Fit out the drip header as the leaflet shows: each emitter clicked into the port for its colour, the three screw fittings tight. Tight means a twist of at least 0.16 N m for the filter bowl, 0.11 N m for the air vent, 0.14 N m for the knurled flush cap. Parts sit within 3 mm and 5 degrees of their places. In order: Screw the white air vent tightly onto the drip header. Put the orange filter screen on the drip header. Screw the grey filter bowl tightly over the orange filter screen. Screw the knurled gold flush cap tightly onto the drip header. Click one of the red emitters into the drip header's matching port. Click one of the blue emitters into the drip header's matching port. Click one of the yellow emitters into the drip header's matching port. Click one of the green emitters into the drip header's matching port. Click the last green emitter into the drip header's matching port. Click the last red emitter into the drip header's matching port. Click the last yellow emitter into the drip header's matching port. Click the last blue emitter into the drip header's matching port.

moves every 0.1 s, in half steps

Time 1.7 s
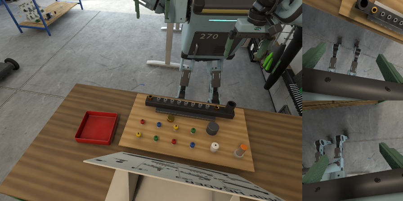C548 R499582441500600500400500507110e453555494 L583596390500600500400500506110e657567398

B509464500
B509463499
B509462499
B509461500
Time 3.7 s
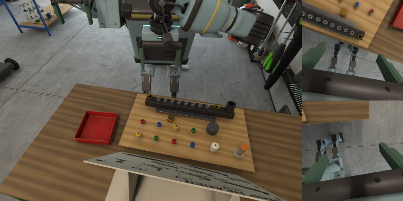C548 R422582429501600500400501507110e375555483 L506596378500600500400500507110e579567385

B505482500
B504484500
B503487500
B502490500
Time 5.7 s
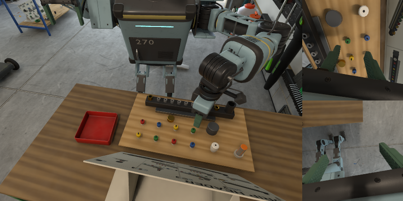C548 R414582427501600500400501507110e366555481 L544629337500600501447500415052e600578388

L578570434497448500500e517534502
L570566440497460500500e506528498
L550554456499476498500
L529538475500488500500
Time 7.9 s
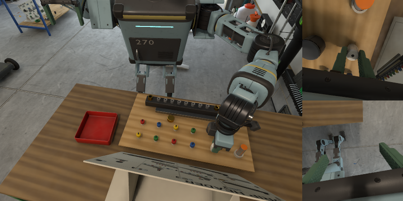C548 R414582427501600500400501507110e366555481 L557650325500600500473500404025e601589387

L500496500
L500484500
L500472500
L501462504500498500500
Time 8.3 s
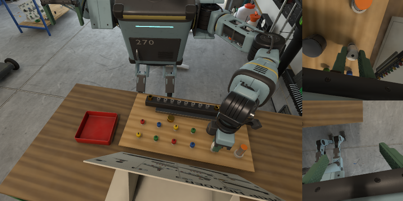C548 R414582427501600500400501507110e366555481 L557647325500600500473500404025e601588387

L503456513500492500500
L510460538500482500500
L517468563500474500500e553476529
L519474576500468500500e564480539
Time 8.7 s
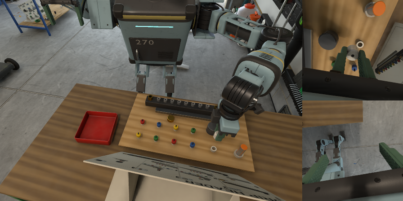C548 R414582427501600500400501507110e366555481 L559639332500600499485499401025e609584392

L520476578501464502500e559486540
L520482578503462500500e555492541
L519480579503462500500e550488542
L521488585503464500500
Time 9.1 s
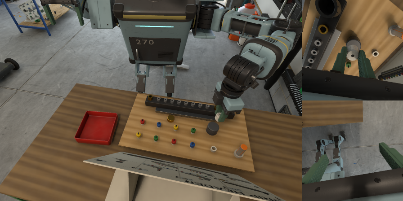C548 R414582427501600501400501507110e366555481 L564634350500600500512500401025e621581401

L522488587501468502500
L518496572500478500500
L513504549502490499500
L506506523
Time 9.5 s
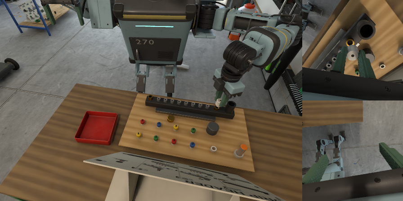C548 R414582428501600500400501507110e366555481 L568633365500600499529499404025e630581409

L501504507
hold
hold
hold
L500504500
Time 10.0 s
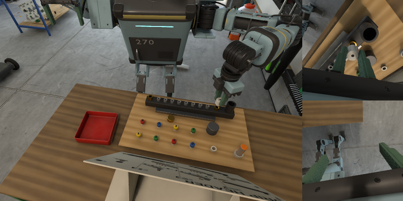C548 R414582427501600500400501507110e366555481 L568634366500600500529500404025e630582410

L503508500
L503508500
L500508500
L500510500
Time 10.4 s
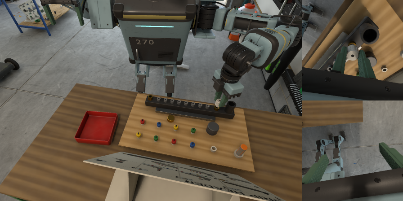C548 R414582427501600500400501507110e366555481 L568636366500600500529500404025e630582410

L500510500
L500508500
L500508500
L500506500
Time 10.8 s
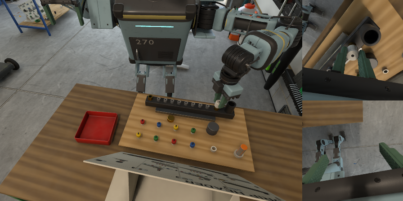C548 R414582427501600500400501507110e366555481 L568637366500600500529500404025e630583410

L500504500
L500500500
hold
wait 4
L499500498500544500500
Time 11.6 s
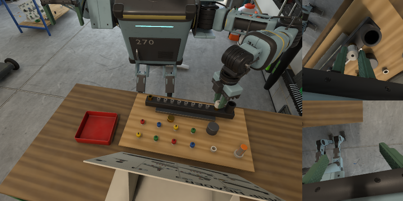C548 R414582427501600500400501507110e366555481 L568638366500600500525500403024e631583410

L499500498500590500500
L499500498500606500500
L499500498500608500500e500498500
L499500498500608500500
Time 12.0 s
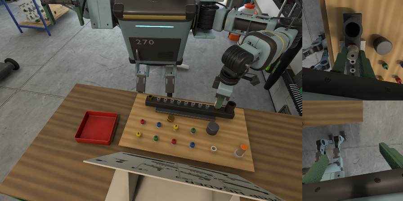C548 R414582428501600500400501507110e366555481 L568638366500600500448500415024e631584410

L500500497500608500500
L500500497500608500500
L499500498500606500500e500496500
L499502498500606500500
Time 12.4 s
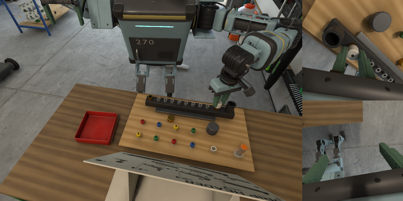C548 R414582428501600500400501507110e366555481 L568638366500600500402500479024e631585410

L499502498500608500500
L498502497499608498500
L498502497499608498500e498502497
L498502497500608500500
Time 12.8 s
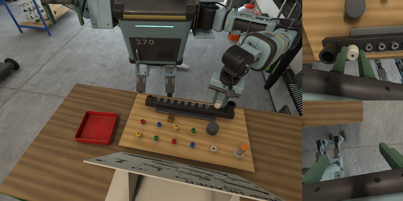C548 R414582428500600500400500507110e366555481 L568638366500600500418500557024e631585410

L498502497500608500500
L498502497497608500500e500498500
L498502497497608500500
L496502498498608501500
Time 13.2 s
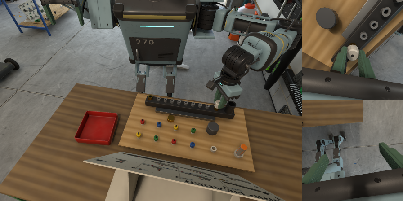C548 R414582428501600500400501507110e366555481 L568638366500600501485499599024e631586410

L497502500498608501500
L497502500497608500500e501498502
L497502500498608501500
L497502500498608501500
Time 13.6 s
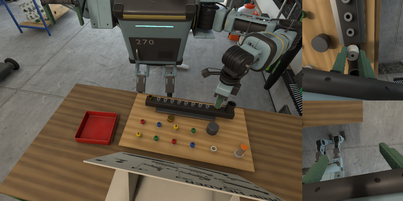C548 R414582428501600500400500507110e366555481 L568638366500600501562500579024e631586410

L497502500498600501515
L497502500498562501511
L500502500498522501500
L500500500
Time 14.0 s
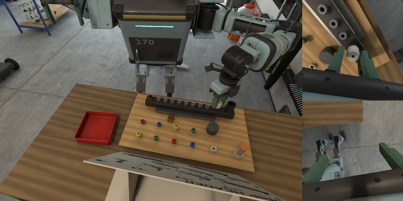C548 R414582427501600500400501507110e366555481 L568638366500600500587500550035e631587410

L500500500500492500500
L500500500500454500500e500494500
L500500500500414500500
L500500500500396500500
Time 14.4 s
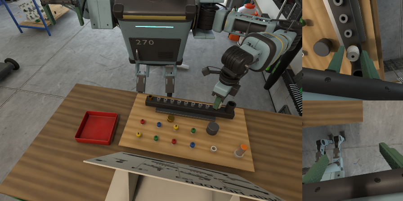C548 R414582427501600500400501507110e366555481 L568638366500600500558500582035e631587410

L500500500500394500500e500496500
L500500500501392502500
L500498500501392502500
L500500500500392500500e500496500
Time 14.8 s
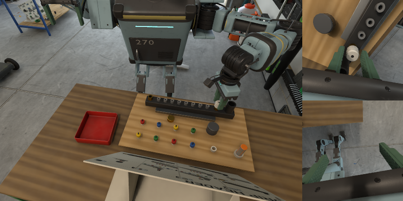C548 R414582427501600500400501507110e366555481 L568638366500600500480500598035e631587410

L500500500500392500500
L500500500501394502500
L500502500501394502500e501494502
L500500500500392500500
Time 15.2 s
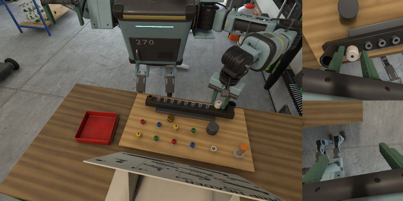C548 R414582427501600500400500507110e366555481 L568638366500600499415500553035e631586410

L500498500500392500500
L500500500501392502500
L500500500501392502500e501494502
L500500500501392502500
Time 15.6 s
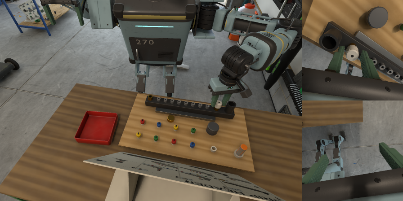C548 R414582427501600500400501507110e366555481 L568638366500600500403500474035e631585410

L500500500500392500500
L500502500500392500500
L500500500500394500500e500496500
L500500500500394500500
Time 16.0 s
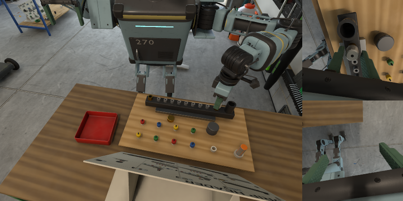C548 R414582427501600501400501507110e366555481 L568638366500600500452500412035e631585410

L500500500500392500500e501492502
L500500500501392502500
L500500500500400503500
L500502500500438500500
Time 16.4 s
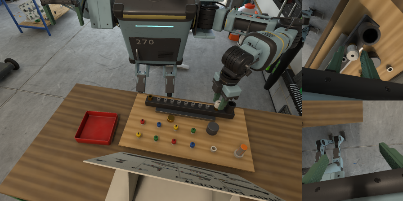C548 R414582427501600500400501507110e366555481 L568638366499600500525500403035e631584410

L500498500500478500500
L500498500500496500500
L500500500500500500465
hold
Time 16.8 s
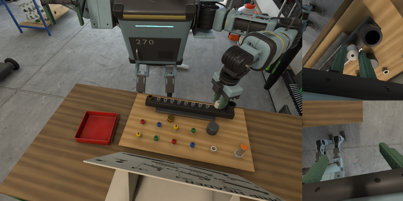C548 R414582428501600500400501507110e366555481 L568638366500600500529500404025e631584410

hold
hold
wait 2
L500500500500546500500
L500500500499592498500e500498500
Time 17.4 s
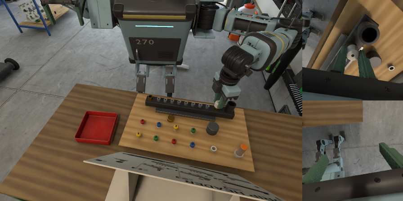C548 R414582427501600500400501507110e366555481 L568638366500600500506500400025e631585410

L500500500499606498500
L500500500500606500500
L499500498500608500500e499498498
L499500498499608498500
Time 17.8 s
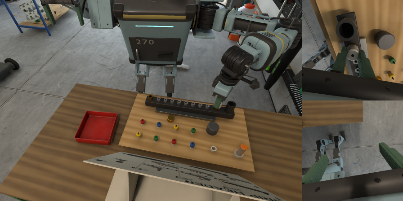C548 R414582428501600500400501507110e366555481 L568638366500600500432500427025e631584410

L499500498497608500500
L499500498498608501500
L499500498500608500500e499502498
L499500498500608500500
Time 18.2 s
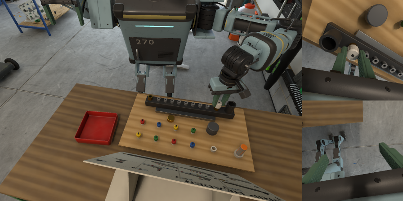C548 R414582428501600500400501507110e366555481 L568638366500600501400500500025e631585410

L498500497498608501500e500500500
L498500497498608501500
L498500497498608501500
L496500498498608501500e500500500
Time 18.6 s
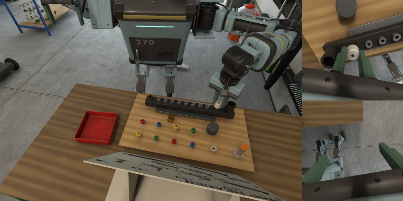C548 R414582428501600500400501507110e366555481 L568638366500600500432500573025e631586410

L496500498498608501500
L496500498498610501500
L496500498498608501500e501498502
L496500498498608501500
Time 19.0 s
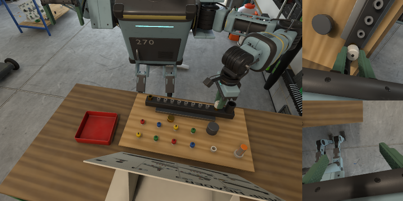C548 R414582428500600500400500507110e366555481 L568638366500600500506500600025e631586410

L496500498498608501500
L496500501498608501500
L496500501498608501500e500502500
L496500501500602500515
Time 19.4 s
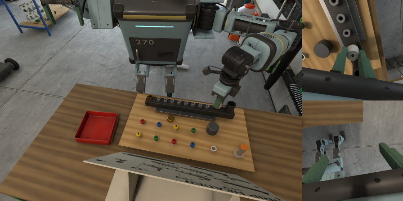C548 R414582427501600501400501507110e366555481 L568639366500600500577500564025e631587410

L496500501498564501510
L497500500498522501500
hold
L500500500500492500500
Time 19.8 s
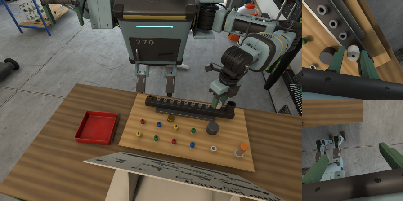C548 R414582427501600500400501507110e366555481 L568638366500600500587500549035e631587410

L500500500500454500500
L500500500500414500500e501494502
L500502500501396502500
L500500500501392502500
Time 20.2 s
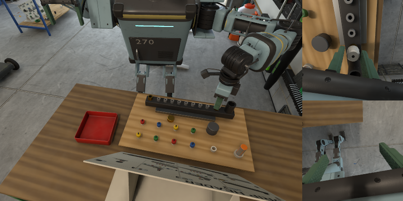C548 R414582428501600500400500507110e366555481 L568639366500600500541500591035e631586410

L501500502500392500500e500498500
L500500500500392500500
L500500500500392500500
L500500500500392500500e500496500
